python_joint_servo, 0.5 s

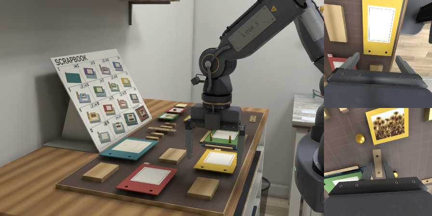R joints -17 35 -6 106 -23 46 37, 444 -136 27, 0 0 -100, -14 -99 0, 34. L joints 10 13 5 120 -29 49 -75, 365 269 60, 0 0 -100, -100 -1 0, 108. Torso joints 495. Base. Camera 190 1128 374, 33 -92 -22, -94 -34 1
right.servo_j([-0.291, 0.604, -0.098, 1.847, -0.405, 0.807, 0.643])
right.gripper.move(0.034)
left.servo_j([0.171, 0.234, 0.084, 2.093, -0.499, 0.851, -1.315])
left.gripper.move(0.108)
torso.move(0.495)
base.move(0.000, 0.000, 0.000)

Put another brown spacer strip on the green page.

right.servo_j([-0.293, 0.601, -0.097, 1.844, -0.403, 0.816, 0.642])
right.gripper.move(0.015)
